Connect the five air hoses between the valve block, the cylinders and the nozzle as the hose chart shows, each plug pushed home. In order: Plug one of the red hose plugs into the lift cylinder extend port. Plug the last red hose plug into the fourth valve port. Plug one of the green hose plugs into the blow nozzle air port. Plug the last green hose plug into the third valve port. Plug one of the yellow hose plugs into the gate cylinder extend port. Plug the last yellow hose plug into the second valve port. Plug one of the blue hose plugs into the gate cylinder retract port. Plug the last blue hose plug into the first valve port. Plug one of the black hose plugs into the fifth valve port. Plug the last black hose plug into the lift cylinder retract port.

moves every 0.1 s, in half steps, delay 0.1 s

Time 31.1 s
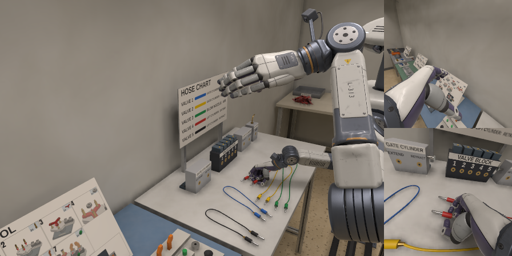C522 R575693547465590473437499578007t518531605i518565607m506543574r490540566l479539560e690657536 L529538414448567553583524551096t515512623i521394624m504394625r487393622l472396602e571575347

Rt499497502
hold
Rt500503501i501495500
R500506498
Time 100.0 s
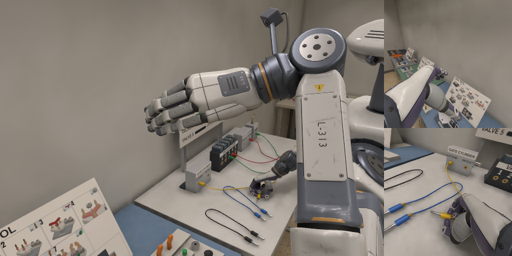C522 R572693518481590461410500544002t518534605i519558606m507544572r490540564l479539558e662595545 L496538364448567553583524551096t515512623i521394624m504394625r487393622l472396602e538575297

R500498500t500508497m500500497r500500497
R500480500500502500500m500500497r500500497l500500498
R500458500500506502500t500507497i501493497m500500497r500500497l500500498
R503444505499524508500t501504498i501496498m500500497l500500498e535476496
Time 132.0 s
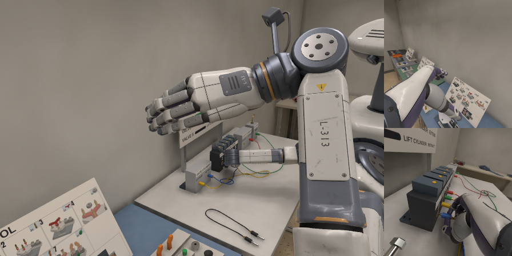C522 R542683574475587543558478579001t517535606i518558607m507545563r490543556l478542551e620637519 L496538364448567553583524551096t515512623i521394624m504394625r487393622l472396602e538575297

R469498513t505521487i505480487
R467498517t504521487i504479486
R469500515
R476498510
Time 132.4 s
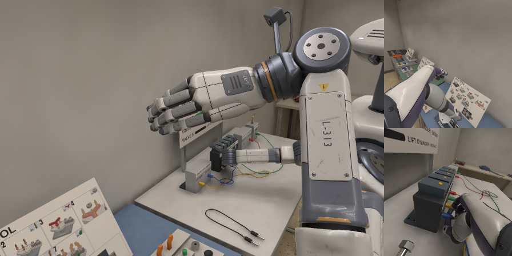C522 R539683576475587543558478578000t516536605i518558607m507545563r490543556l478542551e616636518 L497538364448567553583524551096t515512623i521394624m504394625r487393622l472396602e538575297

hold
hold
hold
R494500501
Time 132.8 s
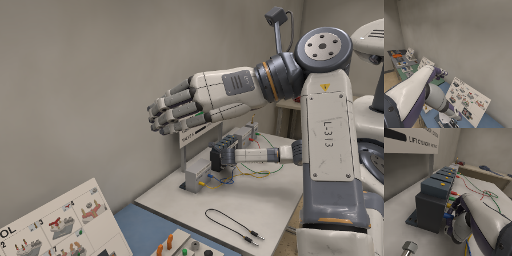C522 R538683577475587543558478578000t513537605i518558608m507545563r490543556l478542551e615635518 L497538364448567553583524551096t515512623i521394624m504394625r487393622l472396602e538575297

R507502495
R507502495e515500509
hold
hold
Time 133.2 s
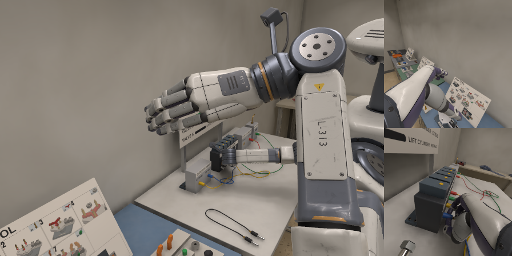C522 R539683576474587543558478579000t515536605i519558608m507545563r490543556l478542551e617636519 L496538365448567553583524551096t515512623i521394624m504394625r487393622l472396602e538575297

R503502496
R500498500
hold
hold
hold
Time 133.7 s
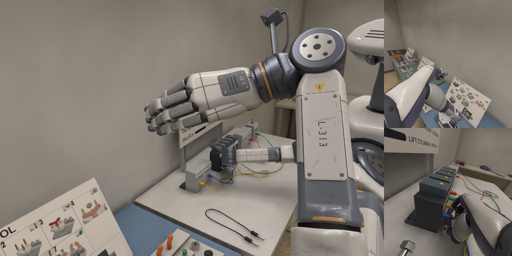C522 R539683576475587542557478579000t515536605i518558608m507545563r490543556l478542551e617635519 L496538365448567553583524551096t515512623i521394624m504394625r487393622l472396602e538575297

Rt504518489i504482488
R502500498t501508496i501492496
R502502498t500499500i500501500
Rt500497501i500503500
Rt500495501i500504500
Rt501494501i500505499m500499504r500498504l501499503
Rt502496500m500498507r500499503l500499503
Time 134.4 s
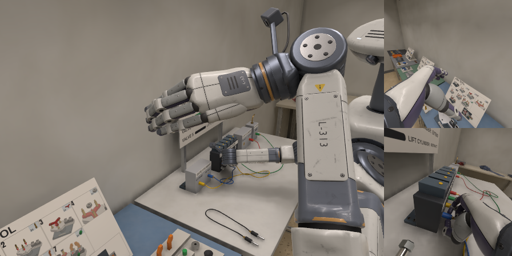C522 R539683576475587543558478579006t515532606i518562608m507545563r490543556l478542551e617636519 L496538364448567553583524551096t515512623i521394624m504394625r487393622l472396602e538575297

Rt502499500i499503500m500498507r500498507l501498506
R500500500m500500506l500499503
Rm500501505r500500504l500500503
R500498500r500500502l500500502
